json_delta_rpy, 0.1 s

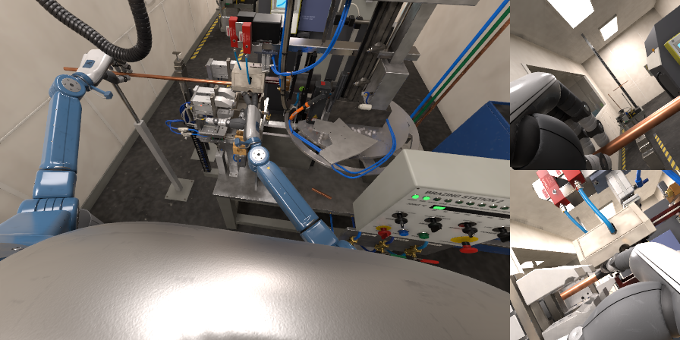R 803 232 1044, 52 84 -13, 79 -41 46, 136, tips 86 -28 159, 32 171 167, 5 217 145, -14 54 83, -30 53 77. L 891 707 1105, 71 0 -71, -71 1 -71, 8, tips 22 -52 177, 32 -81 178, 6 -81 177, -18 -78 172, -40 -79 155. Camera 128 16 1602, 56 8 -82, 15 -99 0

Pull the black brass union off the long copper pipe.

{"right": {"position": {"x": 0.2, "y": 1.6, "z": -0.1}, "index": {"index_x": 2.0, "index_y": -0.2, "index_z": -0.3}}, "left": {"grip": 0.00}}
